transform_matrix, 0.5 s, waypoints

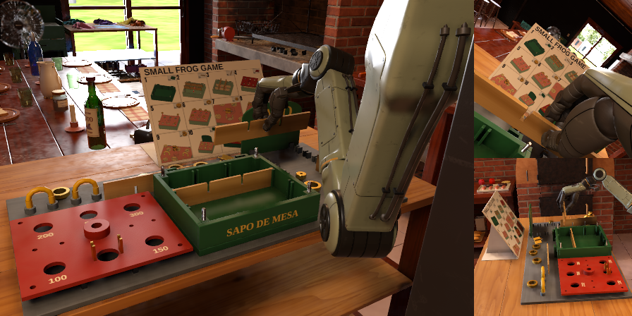R 657 -50 192, 33 7 -94, 91 22 34, 1, tips 19 47 148, 31 66 149, 8 66 149, -13 52 68. Base. Camera -282 308 522, 88 -27 -39, -28 -96 3
matrix: -0.232 0.913 0.335 0.657 0.973 0.220 0.075 -0.050 -0.005 0.343 -0.939 0.192; gripper: 0.001; thumb: 0.019 0.047 0.148; index: 0.031 0.066 0.149; middle: 0.008 0.066 0.149; ring: -0.013 0.052 0.068
base: 0.000 0.000 0.000

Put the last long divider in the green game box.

matrix: -0.240 0.943 0.229 0.531 0.971 0.233 0.058 0.036 0.001 0.236 -0.972 0.218; gripper: 0.000; thumb: 0.022 0.068 0.141; index: 0.029 0.057 0.146; middle: 0.007 0.058 0.145; ring: -0.013 0.051 0.068
